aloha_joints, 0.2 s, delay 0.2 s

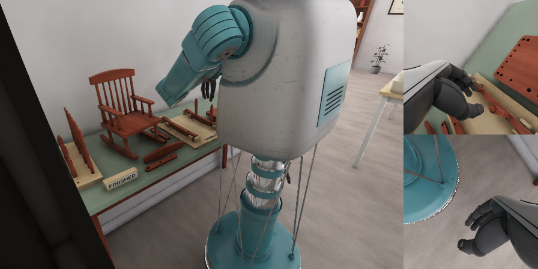R joints 5 33 -81 54 -159 23 -123, 30 -302 465, -67 -6 -74, 74 7 -67, 30, tips 15 24 124, 21 69 125, 4 69 125. L joints 56 0 -76 99 14 -93 67, 425 -101 891, 0 0 -100, -97 25 0, 27, tips 15 -26 125, 24 -68 125, 6 -67 125. Torso joints 319. Base. Camera -312 638 1260, 64 -60 -49, -68 -73 0
[0.972, -0.005, -1.326, 1.721, 0.251, -1.631, 1.166, 0.28, 0.015, -0.026, 0.125, 0.024, -0.068, 0.125, 0.006, -0.067, 0.125, 0.089, 0.581, -1.412, 0.943, -2.767, 0.405, -2.140, 0.31, 0.015, 0.024, 0.124, 0.021, 0.069, 0.125, 0.004, 0.069, 0.125, 0.319, 0.000, 0.000, 0.000]

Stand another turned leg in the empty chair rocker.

[0.956, 0.272, -1.250, 1.996, 0.322, -1.673, 1.156, 0.27, 0.015, -0.027, 0.125, 0.024, -0.067, 0.125, 0.006, -0.067, 0.125, 0.089, 0.578, -1.414, 0.938, -2.765, 0.403, -2.141, 0.31, 0.015, 0.024, 0.124, 0.021, 0.069, 0.125, 0.004, 0.070, 0.125, 0.319, 0.000, 0.000, 0.000]
